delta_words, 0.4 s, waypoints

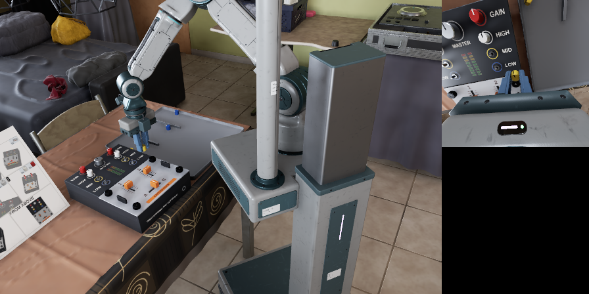R -302 721 1098, 0 100 0, 65 0 76, 16. Base. Camera 842, -3 56 83, 100 6 0

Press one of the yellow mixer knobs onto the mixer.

R left 63 down 2 near 10 cw 15 tipleft 1 close 16 B500500500
